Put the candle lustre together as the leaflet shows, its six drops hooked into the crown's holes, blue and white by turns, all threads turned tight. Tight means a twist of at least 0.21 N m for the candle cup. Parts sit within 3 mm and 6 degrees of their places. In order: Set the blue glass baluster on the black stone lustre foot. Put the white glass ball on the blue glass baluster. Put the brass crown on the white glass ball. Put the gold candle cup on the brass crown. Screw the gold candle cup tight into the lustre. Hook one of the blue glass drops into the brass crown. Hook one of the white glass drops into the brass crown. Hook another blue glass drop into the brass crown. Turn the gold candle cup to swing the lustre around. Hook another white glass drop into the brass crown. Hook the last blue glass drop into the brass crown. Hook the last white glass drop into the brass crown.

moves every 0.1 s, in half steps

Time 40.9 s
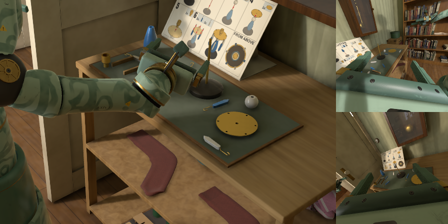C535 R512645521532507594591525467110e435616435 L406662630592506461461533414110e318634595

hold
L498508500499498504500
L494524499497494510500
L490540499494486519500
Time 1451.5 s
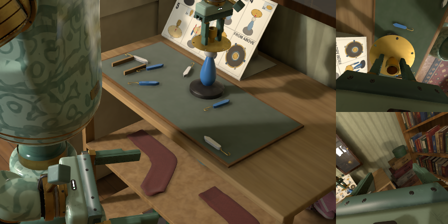C535 R498645409595507531529525408110e376632409 L537689621500600499420500440044e492581642

hold
L500500500
L500500500500500500460
L500500500500500500460
L500500500500500500465
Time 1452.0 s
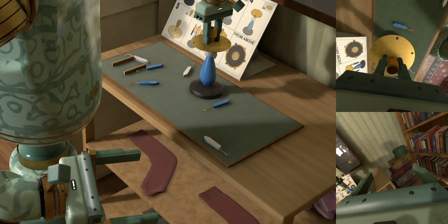C535 R498645409595507531529525408110e376632409 L537689621500600499420500440029e492581642

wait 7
L500502500
hold
hold
L500502500500500500515
hold
L500500500
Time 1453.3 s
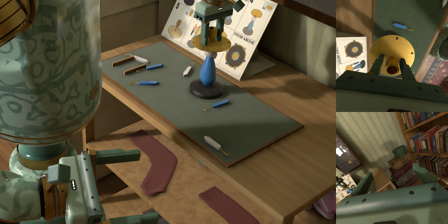C535 R498645409595507531529525408110e376632409 L537689621500600499420500440044e492581642

hold
hold
L500500500500500500460
L500500500500500500460
L500500500500500500465
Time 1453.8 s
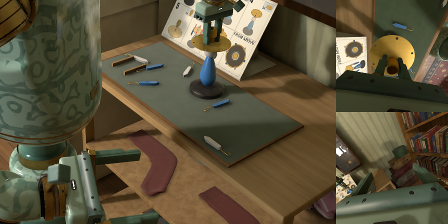C535 R498645409595507531529525408110e376632409 L537689621500600499420500440029e492581642

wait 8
L498502502500500500515
L498500502
Le493508507
L500500500
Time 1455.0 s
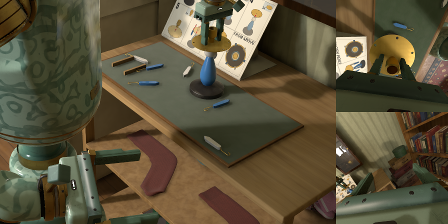C535 R498645409595507531529525408110e376632409 L537689622500600499420500440044e491582642

hold
hold
L500500500500500500460
L500500500498500500460
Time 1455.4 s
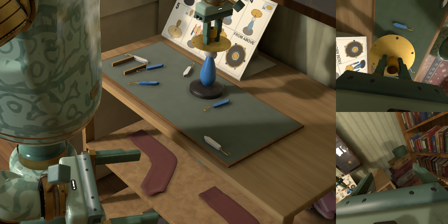C535 R498645409595507531529525408110e376632409 L537689622500600499420500440029e491582643

L500500500498500498471
hold
L500500500500500500500
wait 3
L500502500
hold
hold
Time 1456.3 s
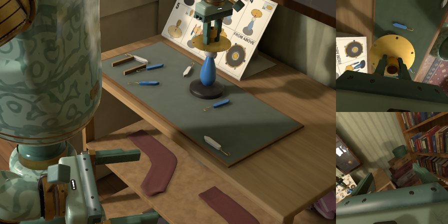C535 R498645409595507531529525408110e376632409 L537689621500600499420500440029e491582643

L500502500500500500515
hold
L500500500
hold
hold
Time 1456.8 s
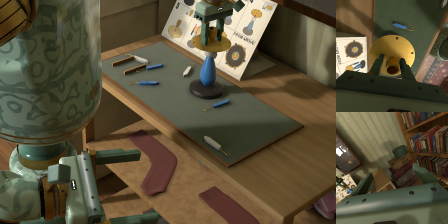C535 R498645409595507531529525408110e376632409 L537689621500600499420500440044e491582643

L500500500500500500460
L500500500500500500460
L498500500500500500468
hold
hold
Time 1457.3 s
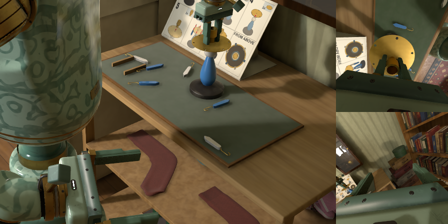C535 R498645409595507531529525408110e376632409 L537689621500600499420500440029e491582643

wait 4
L500502500
hold
hold
hold
L500502500500500500515
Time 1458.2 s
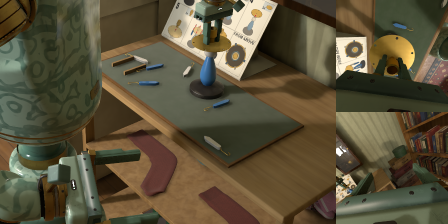C535 R498645409595507531529525408110e376632409 L537689621500600499420500440029e491582643

hold
L498500500
hold
L500500500500500500460
L500500500500500500460
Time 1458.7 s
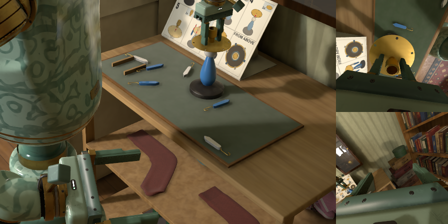C535 R498645409595507531529525408110e376632409 L537689621500600499420500440044e491582643

L500500502500500500460
hold
L500500500
hold
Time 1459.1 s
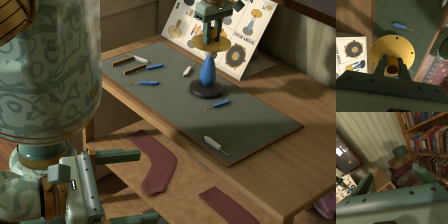C535 R498645409595507531529525408110e376632409 L537689621500600499420499440029e491582643

L500500500500500498471
hold
hold
L500500500500500500500
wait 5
L500502500
hold
hold
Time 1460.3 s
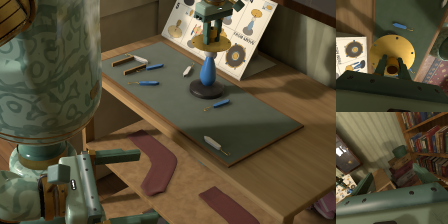C535 R498645409595507531529525408110e376632409 L537689621500600499420500440029e491582643

L500502500500500500515
hold
L500500500
hold
hold
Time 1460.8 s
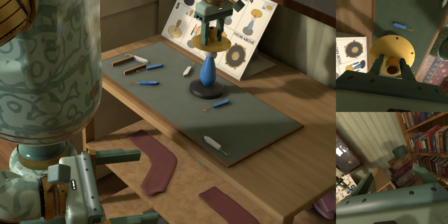C535 R498645409595507531529525408110e376632409 L537689621500600499420500440044e491582643

L500500500500500500460
L500500500500500500460
L500500500500500500471
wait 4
L500502500
hold
hold
L500502500500500500515
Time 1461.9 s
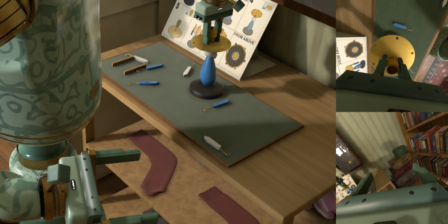C535 R498645409595507531529525408110e376632409 L537689621500600499420500440029e491582643

hold
L498500500
hold
hold
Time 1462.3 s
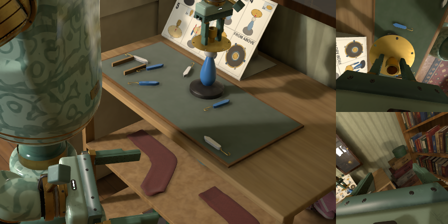C535 R498645409595507531529525408110e376632409 L537689621500600499420500440044e491582643

hold
L500500500500500500460
L500500500500500500460
L500500502500500500461
hold
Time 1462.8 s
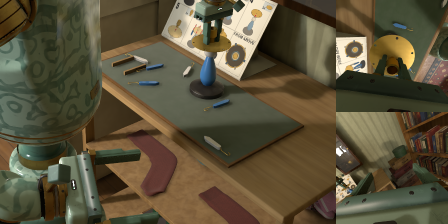C535 R498645409595507531529525408110e376632409 L537689621500600499420500440029e491582643

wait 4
L500502500
hold
hold
L500502500500500500515
hold
L498500500
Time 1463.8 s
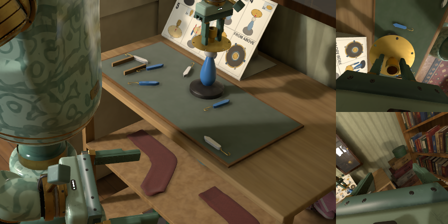C535 R498645409595507531529525408110e376632409 L537689621500600499420500440044e491582643

hold
L500500500
hold
L500500500500500500460
L500500500500500500460
L500500500500500500460
hold
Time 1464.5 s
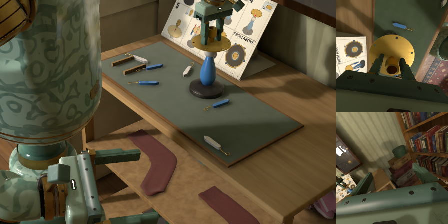C535 R498645409595507531529525408110e376632409 L537689621500600499420500440044e491582643

hold
L500500500498500500490
L500500500500500500490
L500500500500500500490
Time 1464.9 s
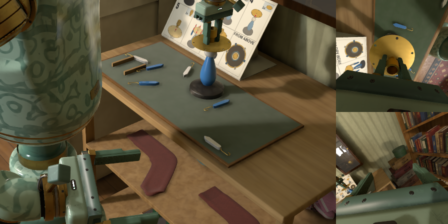C535 R498645409595507531529525408110e376632409 L537689621500600499420500440029e491582642

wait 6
L500502500
hold
hold
L500502500500500500515
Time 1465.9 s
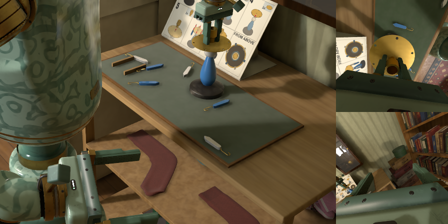C535 R498645409595507531529525408110e376632409 L537689621500600499420500440032e491582642

hold
L498500500
hold
hold
hold
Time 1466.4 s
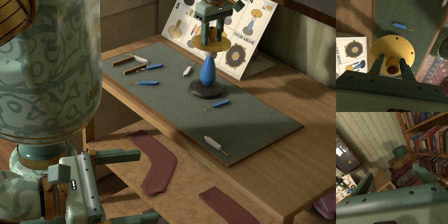C535 R498645409595507531529525408110e376632409 L537689621500600499420500440044e491582643

L500500500500500500460
L500500500500500500460
L500500500500500500461
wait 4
L500502500
hold
hold
